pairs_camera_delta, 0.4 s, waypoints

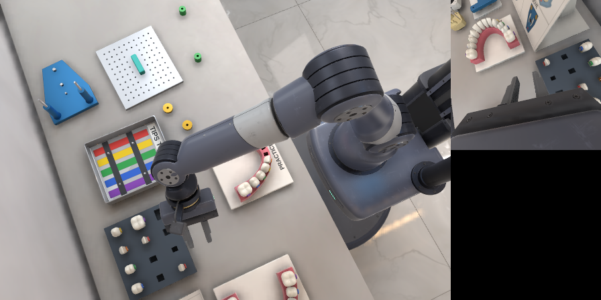R -58 198 878, 19 77 61, -95 29 -8, 30. Base. Camera 1868, 0 -27 -96

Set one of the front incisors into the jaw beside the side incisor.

position x=-46 y=+59 z=+8 rotation rx=+0.1 ry=-1.9 rz=-6.2 | base forward=+0 left=+0 turn_left=+0.0
